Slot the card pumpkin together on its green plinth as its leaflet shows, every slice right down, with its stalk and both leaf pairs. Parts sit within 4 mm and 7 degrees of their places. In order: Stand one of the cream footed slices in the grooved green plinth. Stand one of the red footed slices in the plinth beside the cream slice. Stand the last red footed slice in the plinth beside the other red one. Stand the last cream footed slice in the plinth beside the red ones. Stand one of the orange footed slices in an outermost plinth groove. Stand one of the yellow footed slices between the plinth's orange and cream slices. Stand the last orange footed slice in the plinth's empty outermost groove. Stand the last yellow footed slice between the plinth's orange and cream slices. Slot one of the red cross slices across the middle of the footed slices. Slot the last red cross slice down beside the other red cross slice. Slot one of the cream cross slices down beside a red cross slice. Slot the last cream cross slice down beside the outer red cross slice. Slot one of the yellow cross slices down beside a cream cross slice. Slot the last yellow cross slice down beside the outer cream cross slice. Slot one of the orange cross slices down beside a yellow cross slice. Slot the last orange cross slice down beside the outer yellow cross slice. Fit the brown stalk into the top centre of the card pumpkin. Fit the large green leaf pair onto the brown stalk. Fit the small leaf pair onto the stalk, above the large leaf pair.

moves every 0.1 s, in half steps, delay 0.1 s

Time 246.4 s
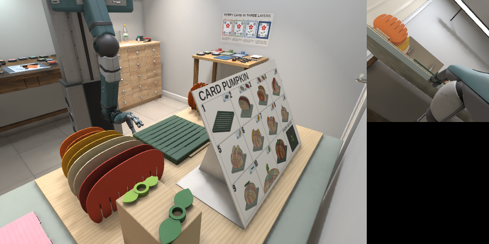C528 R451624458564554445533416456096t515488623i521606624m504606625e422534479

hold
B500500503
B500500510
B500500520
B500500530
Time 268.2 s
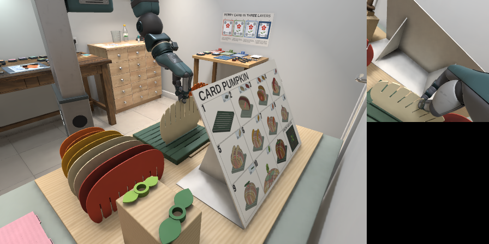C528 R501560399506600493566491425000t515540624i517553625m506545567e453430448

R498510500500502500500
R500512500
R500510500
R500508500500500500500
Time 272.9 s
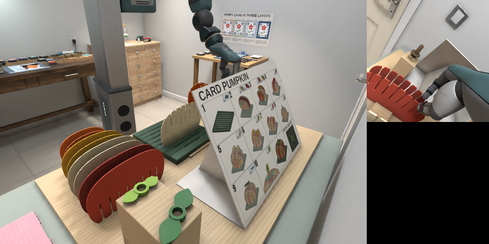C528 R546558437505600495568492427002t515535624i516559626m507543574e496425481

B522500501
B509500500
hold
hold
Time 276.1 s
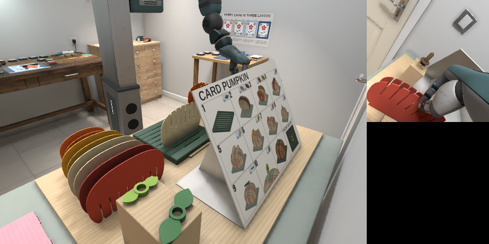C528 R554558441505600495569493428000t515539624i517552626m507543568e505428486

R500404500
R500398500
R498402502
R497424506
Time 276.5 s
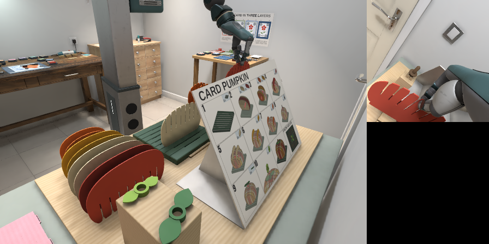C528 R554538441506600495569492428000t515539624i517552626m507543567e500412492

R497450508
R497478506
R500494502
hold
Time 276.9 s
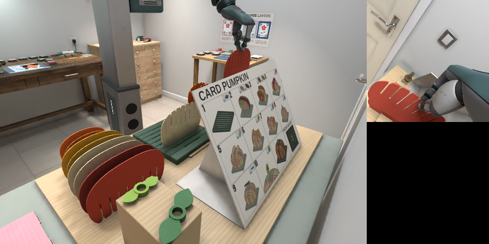C528 R553529443505600495569493428000t515539624i517552626m507543567e496403496

hold
hold
B493500500
B482500500
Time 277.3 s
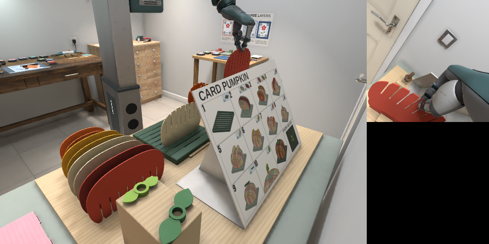C528 R553529442505600495569493428000t515539624i517552626m507543567e495403496

B469500500
B458500500
B448500500
B442500500
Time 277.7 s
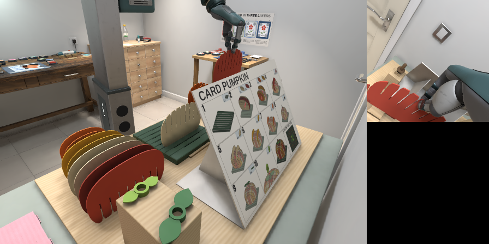C528 R538529432505600495569493428000t515539624i517552626m507543567e481403486

B438500500
B437500499
B438500499
B443500499
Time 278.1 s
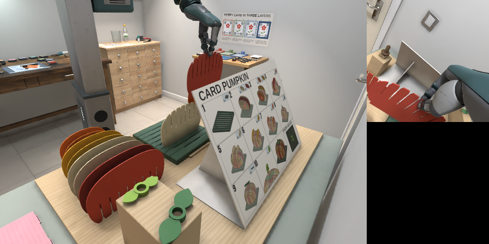C528 R519529418505600495569493428000t515539624i517552626m507543567e464403474

B450500500
B459500500
B471500500
B484500500
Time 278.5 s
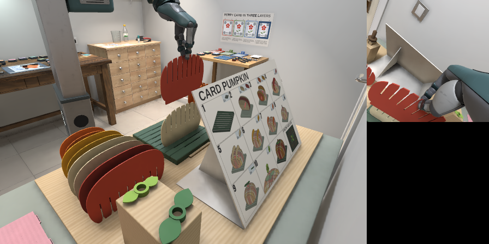C528 R502529406506600495569493428000t515539624i517552626m507543567e446403461

hold
hold
Rt502506498m500501499
hold
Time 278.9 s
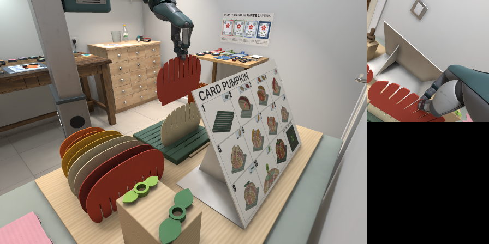C528 R501529405505600495569493428000t515539624i517552626m507543567e443403459

hold
hold
hold
hold
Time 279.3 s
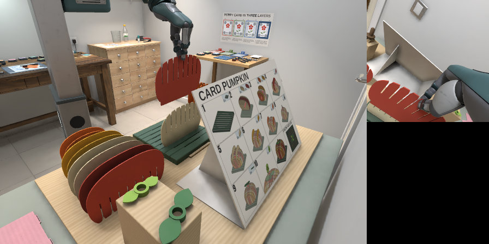C528 R500529405505600495569493428000t516539624i517552626m507544567e443403459

hold
R490514497496502497500
R483532494494502497500
R487556494
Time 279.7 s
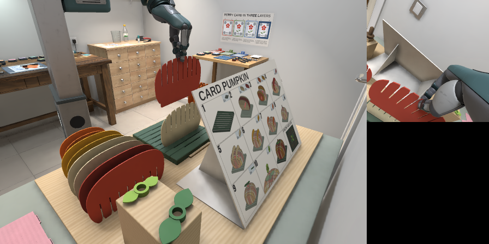C528 R499531404507600493568491427000t516539624i517552626m507544567e443404458

R495574495
R498584498
R500582500
R498566502
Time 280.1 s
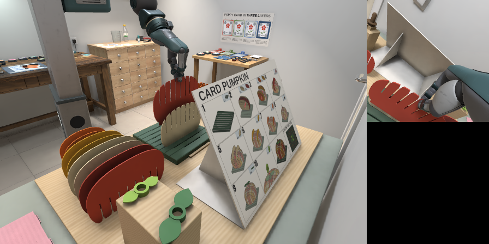C528 R498547404506600493568491427000t516539624i517552626m507544567e448415452

R498546502
R500532500
R500526500
R500518500
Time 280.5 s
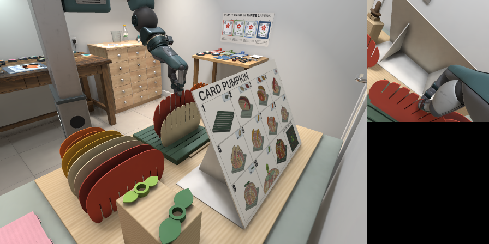C528 R498557404506600493568490427000t516539624i517552626m507544567e451424449

R500512500
hold
hold
hold
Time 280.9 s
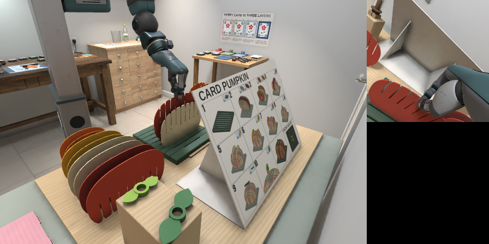C528 R498559404507600493568490427000t516539624i517552626m507544567e451427448

R500502502
R501506504498498500500
R503508504
R503510504498498500500
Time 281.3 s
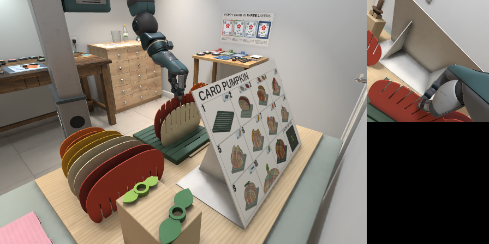C528 R498560404507599492568489428000t516539624i517552626m507544567e452428448

R502512502
R500512502
R500508500
R500504500t500506498
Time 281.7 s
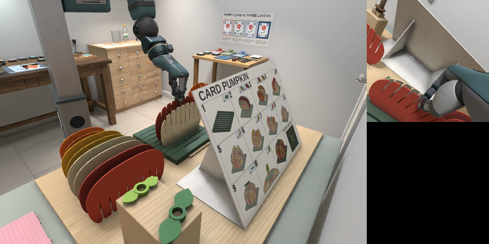C528 R498562404507599491569489428000t516539624i517552626m507544567e453430448

R497502496
R491500491500502500500
R489500490500504500500
R489500490
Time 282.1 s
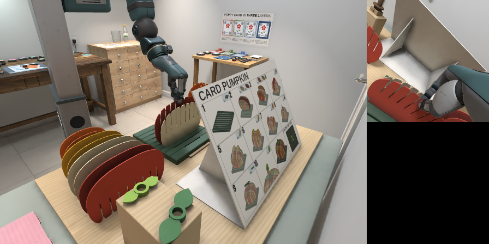C528 R497563403507599491568489428000t515539624i517552626m507544567e452430447

R495504495
R498508498
R502508502
R502504502
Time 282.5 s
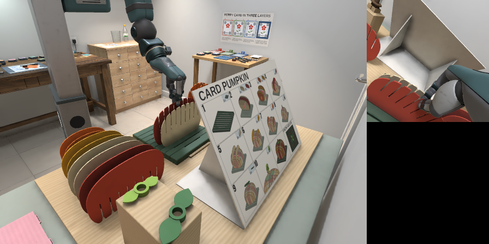C528 R496564402507599491567489427000t515539624i517552626m507544567e452431447

R502502502
hold
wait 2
Rt500503499i500497499
Rt499500500i500499500
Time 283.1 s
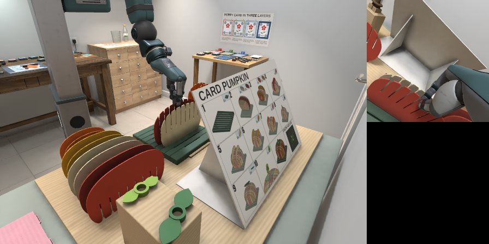C528 R497564403507599491568489427000t515539624i516552626m507544567e452432447

Rt500498500i500502500
Rt500496500i499504500
Ri499504500
Rt500498500i499505501
Ri499505500
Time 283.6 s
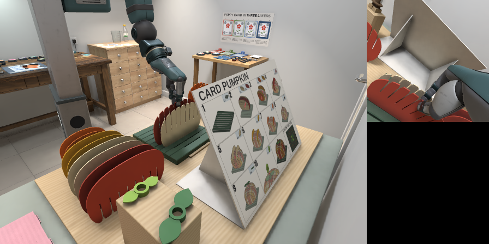C528 R497564403507599491568489427000t515535624i517552626m507544567e452432447

Rt500501500i499507500m500500502
Rm500499505
Rm500500505
Ri500502500m500500502
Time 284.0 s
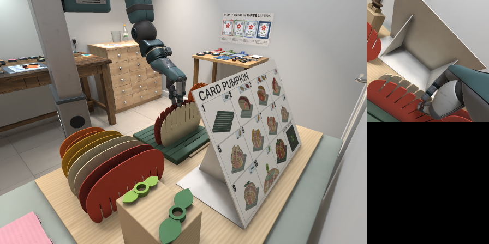C528 R497564403507599491568489427000t515535624i516557626m507544570e452432447

Rm500500502
R500492500
R500478500m500500502
R510472499502500500500t500498500i500501500m500500502
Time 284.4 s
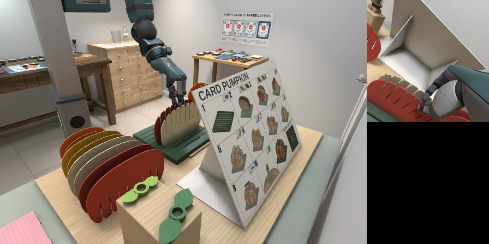C528 R497563403507599491568489427000t515536624i516558626m507544573e452431447

R525474495504498503500
R536478489504498503500
R538486489504498501500
R527492494
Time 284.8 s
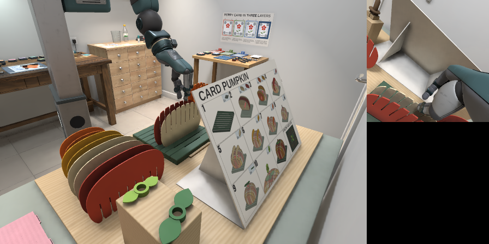C528 R502558401506600494569491428002t515534624i516559626m507544574e452428449

R512496498
hold
hold
hold
B503500500
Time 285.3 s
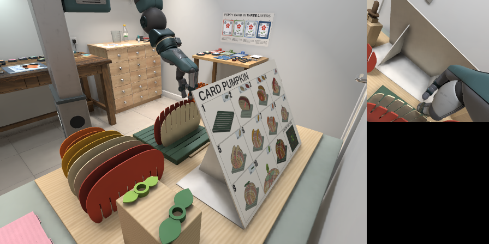C528 R505557401506600494569492428002t515534624i516559626m507544574e453428449

B512500500
B524500500
B537500499
B547500499
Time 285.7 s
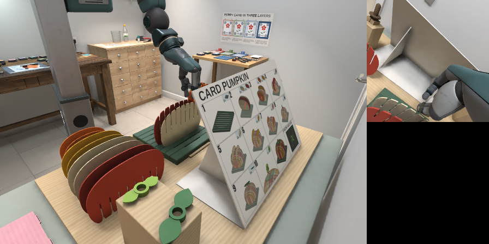C528 R510557404506600494569491428002t515534624i516559626m507544574e461428455

B555500499
B561500499
B564500499
B563500499
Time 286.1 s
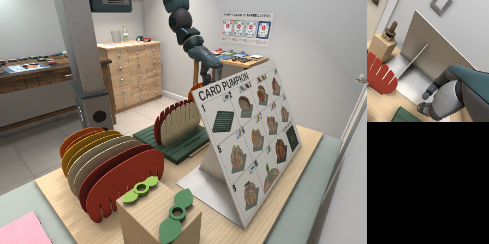C528 R527557416506600494569491428002t515534624i516559626m507544574e476428465

B560500498
B554500498
B546500499
B536500500
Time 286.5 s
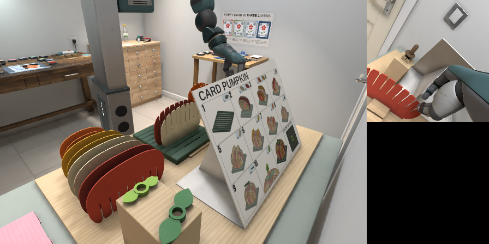C528 R551557432506600494568492427002t515534624i516559626m507544574e500428482

B524500500
B512500500
hold
hold
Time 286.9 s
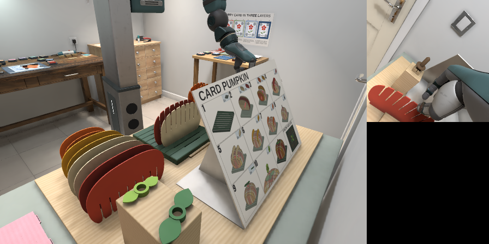C528 R558557437506600494568492427002t515534624i516559626m507544574e506428486

hold
hold
hold
R500500500
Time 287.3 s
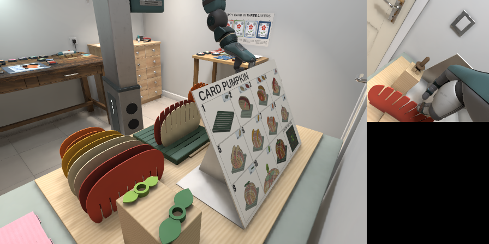C528 R558557437506600494568491427002t515534624i516559626m507544574e506428486

hold
hold
R506518497
R511536493502498502500
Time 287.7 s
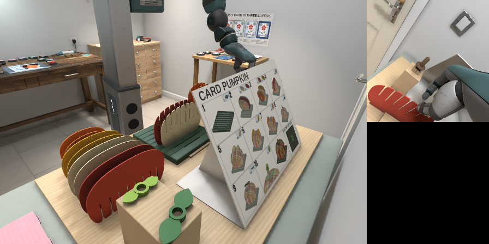C528 R558558437506600494568491427002t515534624i516559626m507544574e506429486

R509544493
R504540497
R500526500
hold
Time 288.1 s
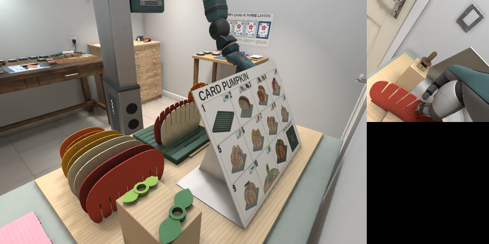C528 R560566436505600495569493428003t515534624i516559626m507544574e508436485

hold
Rt500505500i500494500
hold
Rt500505500i501493499
